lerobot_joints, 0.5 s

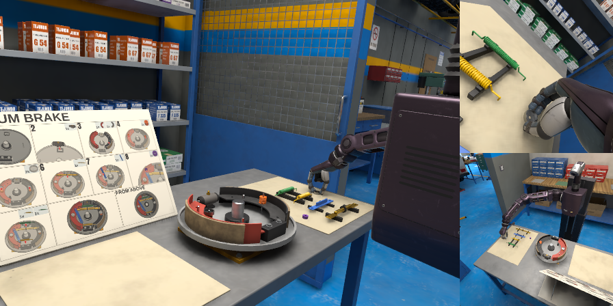R joints 86 59 -110 57 116 -33 -23, 587 -432 12, 0 0 -100, 99 16 0, 18, tips 12 22 105, 20 53 105, 5 53 106, -8 34 54, -17 33 48. Torso joints 635. Base. Camera -137 550 378, 76 -61 -22, -61 -79 8
{"j1.pos": 85.8, "j2.pos": 59.1, "j3.pos": -110.5, "j4.pos": 57.0, "j5.pos": 116.3, "j6.pos": -33.3, "j7.pos": -22.8, "grip.pos": 23, "thumb_x.pos": 12.3, "thumb_y.pos": 21.7, "thumb_z.pos": 104.8, "index_x.pos": 19.7, "index_y.pos": 52.6, "index_z.pos": 105.3, "middle_x.pos": 5.5, "middle_y.pos": 52.8, "middle_z.pos": 105.5, "ring_x.pos": -8.1, "ring_y.pos": 33.6, "ring_z.pos": 53.5, "little_x.pos": -17.4, "little_y.pos": 32.8, "little_z.pos": 48.3, "t1.pos": 635.3, "forward.pos": 0.0, "left.pos": 0.0, "turn_left.pos": 0.0}

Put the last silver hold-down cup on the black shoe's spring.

{"j1.pos": 100.6, "j2.pos": 63.0, "j3.pos": -120.0, "j4.pos": 73.8, "j5.pos": 102.1, "j6.pos": -34.7, "j7.pos": -2.3, "grip.pos": 4, "thumb_x.pos": 13.2, "thumb_y.pos": 32.9, "thumb_z.pos": 103.0, "index_x.pos": 18.8, "index_y.pos": 46.9, "index_z.pos": 104.7, "middle_x.pos": 4.9, "middle_y.pos": 47.1, "middle_z.pos": 104.0, "ring_x.pos": -8.1, "ring_y.pos": 33.5, "ring_z.pos": 50.7, "little_x.pos": -17.5, "little_y.pos": 32.9, "little_z.pos": 45.6, "t1.pos": 633.8, "forward.pos": 0.1, "left.pos": 0.0, "turn_left.pos": 0.0}
